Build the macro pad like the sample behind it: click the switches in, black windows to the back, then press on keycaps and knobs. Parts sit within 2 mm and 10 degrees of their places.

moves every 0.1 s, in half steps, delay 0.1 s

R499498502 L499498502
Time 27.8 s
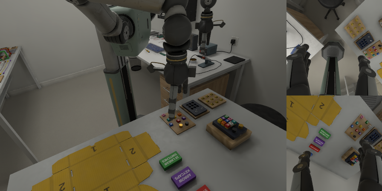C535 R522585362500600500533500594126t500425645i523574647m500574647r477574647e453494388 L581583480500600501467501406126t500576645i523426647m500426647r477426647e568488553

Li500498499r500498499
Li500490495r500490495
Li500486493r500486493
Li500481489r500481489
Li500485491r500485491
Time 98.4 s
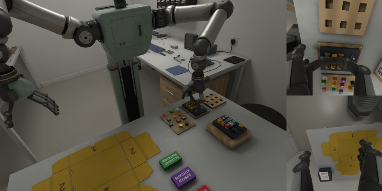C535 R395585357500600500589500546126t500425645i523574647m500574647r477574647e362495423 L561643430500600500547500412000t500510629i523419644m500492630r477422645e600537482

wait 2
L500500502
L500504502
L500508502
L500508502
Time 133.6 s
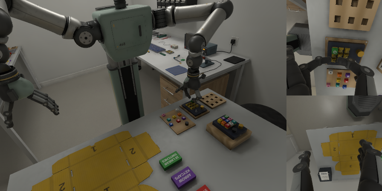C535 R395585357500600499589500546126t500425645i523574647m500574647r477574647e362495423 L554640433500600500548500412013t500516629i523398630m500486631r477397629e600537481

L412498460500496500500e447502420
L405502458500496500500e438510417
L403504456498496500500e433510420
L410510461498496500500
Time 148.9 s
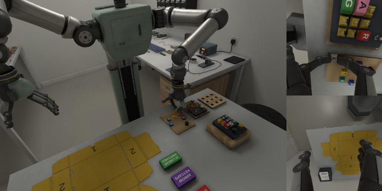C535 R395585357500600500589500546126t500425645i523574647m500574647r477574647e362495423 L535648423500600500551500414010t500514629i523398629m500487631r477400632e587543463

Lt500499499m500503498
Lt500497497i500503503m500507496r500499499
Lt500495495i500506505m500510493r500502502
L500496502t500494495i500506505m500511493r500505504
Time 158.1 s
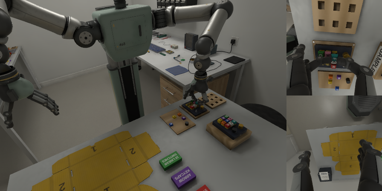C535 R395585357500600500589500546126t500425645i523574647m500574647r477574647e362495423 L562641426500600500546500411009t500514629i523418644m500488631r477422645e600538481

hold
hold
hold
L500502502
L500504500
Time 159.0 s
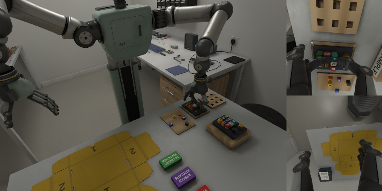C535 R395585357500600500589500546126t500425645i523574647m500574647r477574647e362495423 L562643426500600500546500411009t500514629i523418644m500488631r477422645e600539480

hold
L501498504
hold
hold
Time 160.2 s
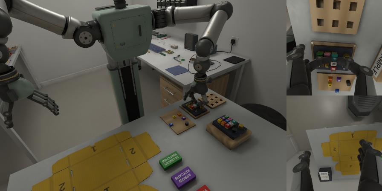C535 R395585357500600500589500546126t500425645i523574647m500574647r477574647e362495423 L563643426500600500546500411009t500514629i523418644m500488631r477422645e600539481

Lt500502500m500499500
Lm500498500
Lt500504500m500496500
Lt500505501
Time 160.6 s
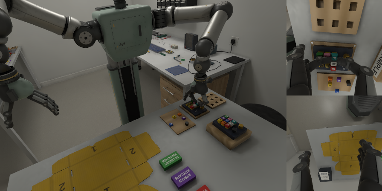C535 R395585357500600500589500546126t500425645i523574647m500574647r477574647e362495423 L563643426500600500546500411010t500515628i523418644m500487630r477422645e600539481

Lt500505501m500496500
Lm500497501
L500500502t500504502m500500501
L500492502m500501500
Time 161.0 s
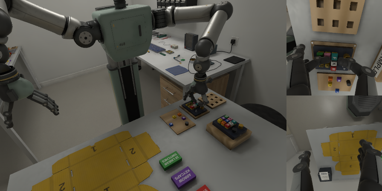C535 R394585357500600500589500546126t500425645i523574647m500574647r477574647e362495423 L562643426500600500546500411018t500518628i523418644m500483630r477422645e600539481

L500486500
L493484489500496500500t500500501i500496498m500501500r500495498
L482486476500492500500t500498500i500489493r500486492
L468490454500488500500t500497499i500485490r500483491
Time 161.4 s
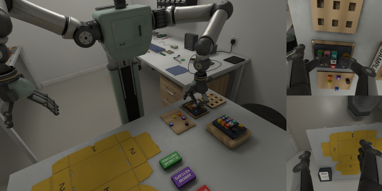C535 R395585357500600499589500546126t500425645i523574647m500574647r477574647e362495423 L561640424500600500548500412019t500520630i523416643m500484631r477419644e598538478

L455494437500484500500i500487490r500484490
L448498424500482500500i500491492r500489492e446502423
L445502421498482500500i500494495r500493494
L448506424498482500500i500495496
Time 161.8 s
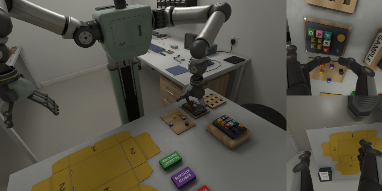C535 R395585357500600499589500546126t500425645i523574647m500574647r477574647e362495423 L553640412500600501557501418017t500518629i523402633m500484631r477401633e591538467

L454512433500484500500r500496496
L465516449500488500500
L478518468498490500500
L490516486r500498498
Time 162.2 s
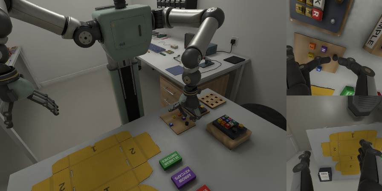C535 R394585357500600500589500546126t500425645i523574647m500574647r477574647e362495423 L542643396500600501567501426016t500518629i523398629m500484631r477401632e577542453

L498512499
hold
hold
Lr500497498
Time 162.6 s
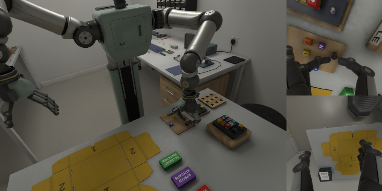C535 R395585357500600499589500546126t500425645i523574647m500574647r477574647e362495424 L541645395500600500568500427016t500518629i523398629m500484631r477402633e576544453

L500500502
Lr500496496
hold
L501502504
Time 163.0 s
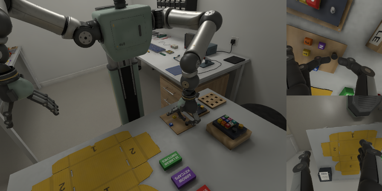C535 R395585357500600500589500546126t500425645i523574647m500574647r477574647e362495424 L541645395500600500568500427016t500518629i523398629m500484631r477399631e576544453

L501510504
L502512501
L500506502
hold
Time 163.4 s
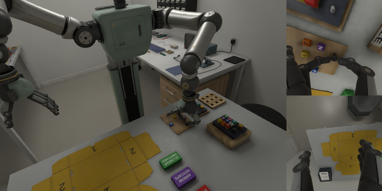C535 R395585357500600500589500546126t500425645i523574647m500574647r477574647e362495424 L541647395500600500568500427016t500518629i523398629m500484631r477398629e576545453

hold
hold
Lt500497500m500504500
Lt500495500m500505500
Lm500505500
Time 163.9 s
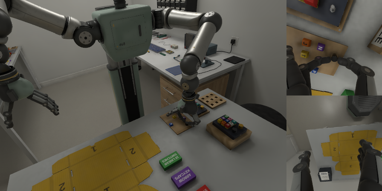C535 R395585357500600500589500546126t500425645i523574647m500574647r477574647e362495424 L541647395500600500568500427014t500517629i523398629m500485631r477398629e576545452

Lt500499499m500503498
Lt500498498i500503503m500506496r500503503
Li500506505r500504504
L501496504t500497498r500506505
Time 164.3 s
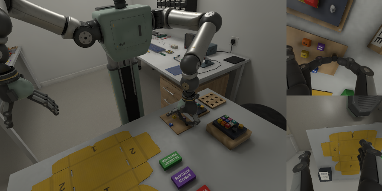C535 R395585357500600500589500546126t500425645i523574647m500574647r477574647e362495423 L541647395500600500568500427012t500516629i523400632m500487630r477399631e576545453

L501490504t500496498i500504504m500506497r500506505
L500484502i500506504m500507497r500505504
L500484502t500495498r500506504
L506478509t500494497i500503502m500508496
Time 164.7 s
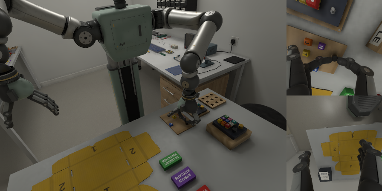C535 R395585357500600500589500546126t500425645i523574647m500574647r477574647e362495423 L541645395500600500568500427011t500516629i523407637m500487630r477405636e577544453

L515466519i500499499m500509496r500505504
L529462534t500493496i500498498m500510495r500507504e530472528
L544470551e539460540
L550482562i500498499m500511494r500501500e546462550
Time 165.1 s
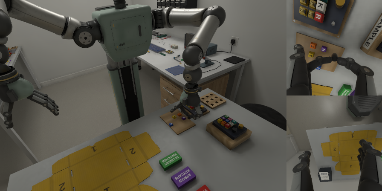C535 R395585357500600500589500546126t500425645i523574647m500574647r477574647e362495424 L547638401500600500568500427011t500516629i523414642m500487631r477415643e583537459

L551490564e547476554
L545498557
L533504543
L521510528
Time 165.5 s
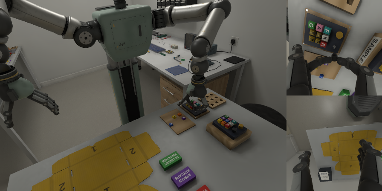C535 R395585357500600500589500546126t500425645i523574647m500574647r477574647e362495424 L557638413500600500568500427011t500516629i523411640m500487631r477416643e592534470

L509512510
L503510503
hold
hold
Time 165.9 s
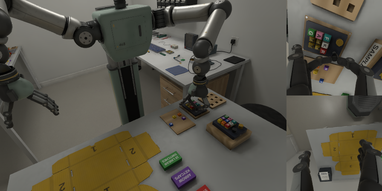C535 R394585357500600500589500546126t500425645i523574647m500574647r477574647e362495424 L558640414500600500568500427011t500516629i523411640m500487631r477416643e593535470

hold
L499500504
L499504504
L499512504
L500516502
L500512502
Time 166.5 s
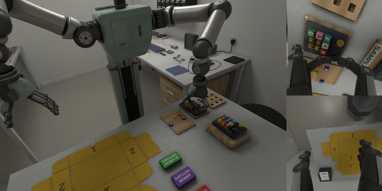C535 R395585357500600500589500546126t500425645i523574647m500574647r477574647e362495424 L558641414500600500568500427011t500516629i523411640m500487631r477416643e593536470

hold
hold
Lt500495497m500508496r500496498
Lt500498499m500503499r500499499
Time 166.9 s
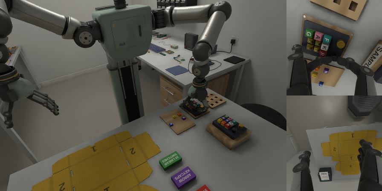C535 R395585357500600500589500546126t500425645i523574647m500574647r477574647e362495424 L558643414500600500568500427011t500516629i523411640m500487631r477416643e593537470

Lt500501500m500499500r500501500
L500492502
L497484503t500501500r500500501
L482482500500506500500i500497498m500499500r500495497
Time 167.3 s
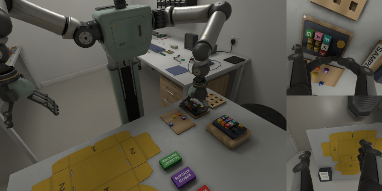C535 R395585357500600500589500546126t500425645i523574647m500574647r477574647e362495424 L558642414500600500568500427012t500516629i523411640m500487631r477416643e593537470

L464486497500512500500i500494495r500488493
L438492491500516500500i500491493r500487491
L417498488500518500500i500493495r500488491
L405506484500522500500i500493495r500491493
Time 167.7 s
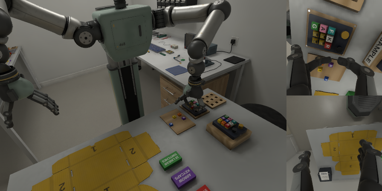C535 R395585357500600499589500546126t500425645i523574647m500574647r477574647e362495424 L550639413500600500562500422013t500517629i523408638m500486631r477407637e590536466

L410514485500522500500e445504444
L430524491500518500500i500496496r500497497e456512455
L453528495498514500500e470520470
L477524499r500499499
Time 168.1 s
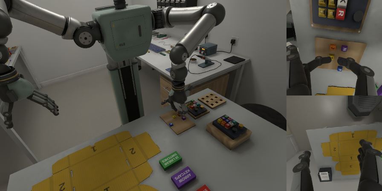C535 R394585357500600500589500546126t500425645i523574647m500574647r477574647e362495423 L531643410500600501550500413013t500517629i523403634m500486631r477398630e579537455

L494516501i500494495
L500506502r500497497
L500500502500500500500i500494494r500497497
Li500497498r500497497
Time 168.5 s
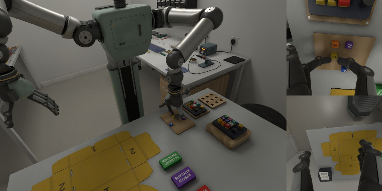C535 R395585357500600500589500546126t500425645i523574647m500574647r477574647e362495423 L528647409500600500547500412013t500517629i523399631m500486631r477400632e577540453

Li500498498
Li500499499
L501500504i500499499
L501502506
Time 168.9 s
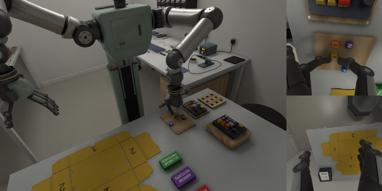C535 R394585357500600500589500546126t500425645i523574647m500574647r477574647e362495423 L528647409500600500547500412013t500517629i523397629m500486631r477400632e577540453

L501506506
L501510504
hold
hold
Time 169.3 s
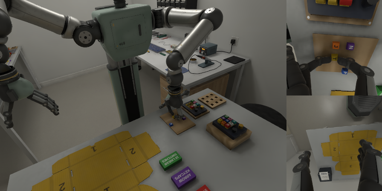C535 R395585357500600500589500546126t500425645i523574647m500574647r477574647e362495423 L528648410500600500547500412013t500517629i523397629m500486631r477400632e577541453

hold
Lt500496500m500504500r500497497
Lt500495500m500505500
Lt500495500m500505500
Lt500500499m500502499
Lt500498497i500502502m500506496r500498498
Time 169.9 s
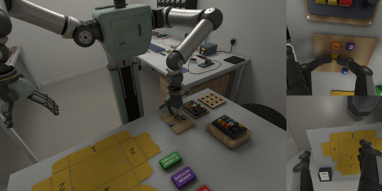C535 R395585357500600500589500546126t500425645i523574647m500574647r477574647e362495423 L528648410500600500547500412009t500514630i523397629m500488632r477401632e577541453

Lt500495496i500506505m500509494r500501501
Lt500493496m500511494r500504503
Li500506505r500506505
L500496502i500506505m500511494r500506505
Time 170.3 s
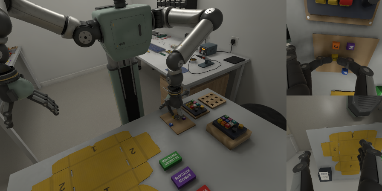C535 R395585357500600500589500546126t500425645i523574647m500574647r477574647e362495423 L528648410500600500547500412009t500515629i523402633m500488631r477404635e577541453

L500490502i500506505r500507505
L500484502i500507505r500504503
L500484502
L508478508
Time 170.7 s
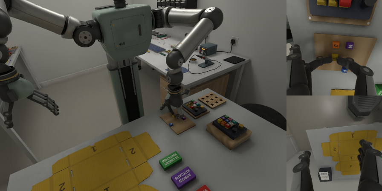C535 R395585357500600500589500546126t500425645i523574647m500574647r477574647e362495423 L528646410500600500547500412009t500515629i523410639m500488631r477412640e577540453

L519466520i500502501
L538462538
L555470556i500503501
L566480566i500504502r500501500
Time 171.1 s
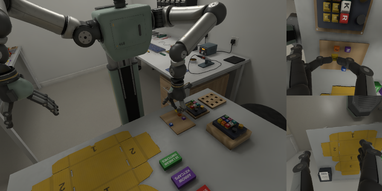C535 R394585357500600500589500546126t500425645i523574647m500574647r477574647e362495423 L535639417500600500547500412009t500515629i523413641m500488631r477411640e585535461

L569490569i500505502e554488569
L558500560i500505503e542490560
L544506545i500505502r500504502
L527510526i500504502r500506503
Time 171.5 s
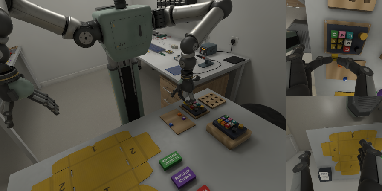C535 R395585357500600499589500546126t500425645i523574647m500574647r477574647e362495424 L547639428500600500547500412009t500515629i523418644m500488631r477412640e594533472

L511514512
L503514505i500502501r500505503
L500508502r500505502
L500504502
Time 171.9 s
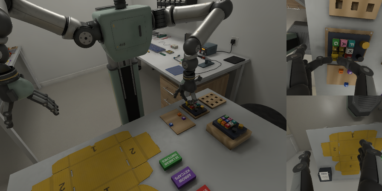C535 R395585357500600500589500546126t500425645i523574647m500574647r477574647e363495423 L550641430500600500547500412009t500515629i523422645m500488631r477420644e596535476

hold
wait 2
L500500502
L500504502500502500500
L500506502
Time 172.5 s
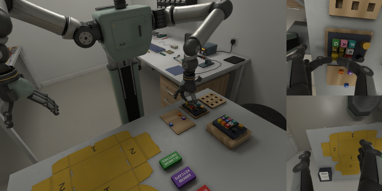C535 R395585357500600500589500546126t500425645i523574647m500574647r477574647e362495424 L550642430500600500547500412009t500515629i523422645m500488631r477422645e596535475

L500506502
hold
hold
hold
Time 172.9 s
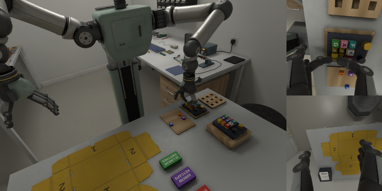C535 R395585357500600500589500546126t500425645i523574647m500574647r477574647e362495424 L550643430500600500546500411009t500515629i523422645m500488631r477422645e596536475

Lt500496498m500506497
Lt500500499m500501500
Lt500501500m500499500
hold
Lt500502500m500498500
Lt500501500i500488494m500497500r500488494
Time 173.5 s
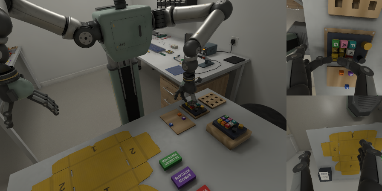C535 R395585357500600500589500546126t500425645i523574647m500574647r477574647e362495424 L550643430500600500546500411010t500516629i523422645m500488631r477422645e596536475

Li500484491r500486492
Li500485491r500486492
L500494502i500488492r500487491
L500484502i500490492r500490493
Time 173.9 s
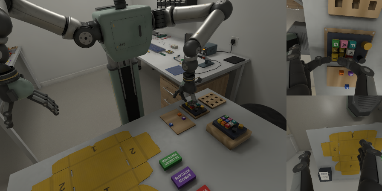C535 R395585357500600500589500546126t500425645i523574647m500574647r477574647e362495424 L550643430500600500546500411014t500516629i523408638m500485631r477409638e596536475

L497480495i500493494r500492494
L493482481
L486488460i500498498r500498498
L477494440
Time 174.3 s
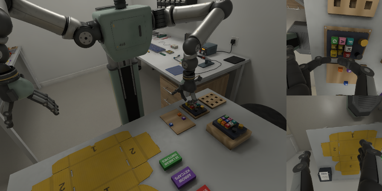C535 R395585357500600499589500546126t500425645i523574647m500574647r477574647e362495424 L548640427500600500546500411014t500517629i523399630m500485631r477398630e594534472

L470502427i500499499
L469510425r500497498
L474518436498498500500
L483528455r500498498
